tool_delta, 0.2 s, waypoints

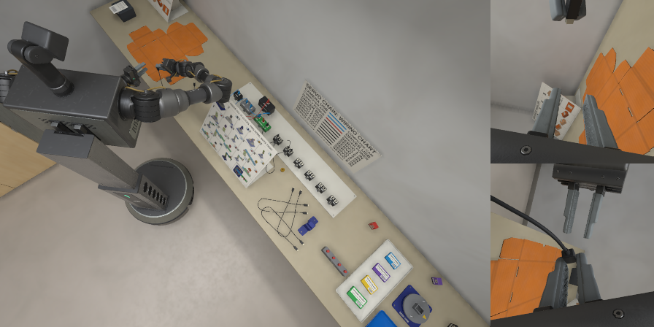R -426 1242 1010, -84 41 36, -46 -89 -7, 12. L -522 1274 1032, 57 12 81, 1 99 -15, 28. Base. Camera 2284, 6 94 32, 100 -6 0

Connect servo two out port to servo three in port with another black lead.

R495482524493488514488 L499526496499500501500 B500500500
